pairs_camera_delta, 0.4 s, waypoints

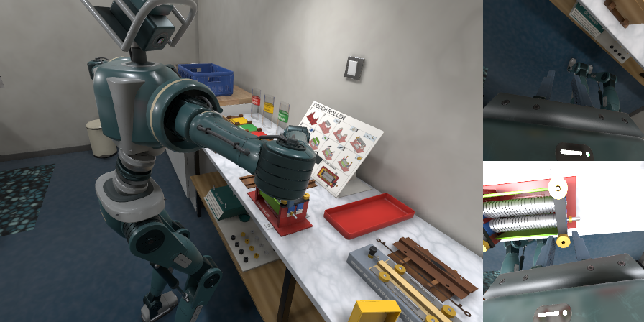R 137 119 801, -6 88 47, 54 42 -73, 33. L -332 -211 1244, -4 88 48, 73 35 -59, 34. Base. Camera 597, 4 -88 -48

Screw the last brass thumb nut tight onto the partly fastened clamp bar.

R: position x=+0 y=-1 z=+0 rotation rx=+3.4 ry=-48.0 rz=-25.4 | L: position x=+0 y=+0 z=+0
